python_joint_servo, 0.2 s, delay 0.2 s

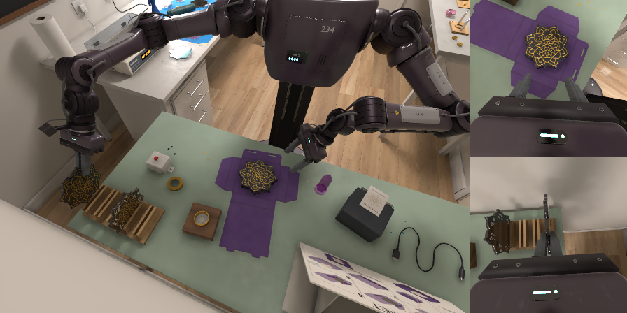R joints 59 74 -50 68 -61 -9 -97, 605 -588 166, 57 -8 -82, -13 -99 0, 7. L joints 46 48 -60 130 -68 -25 -98, 364 17 94, 18 -51 -84, -94 -34 0, 70. Torso joints 708. Base. Camera 842 -53 757, -55 -15 -82, -25 97 -1
right.servo_j([1.035, 1.291, -0.867, 1.188, -1.061, -0.160, -1.696])
right.gripper.move(0.007)
left.servo_j([0.802, 0.829, -1.048, 2.270, -1.193, -0.430, -1.704])
left.gripper.move(0.070)
torso.move(0.708)
base.move(0.000, 0.000, 0.000)

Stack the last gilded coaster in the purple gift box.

right.servo_j([1.021, 1.436, -0.809, 1.444, -1.194, -0.092, -1.495])
right.gripper.move(0.000)
left.servo_j([0.802, 0.829, -1.048, 2.272, -1.193, -0.432, -1.704])
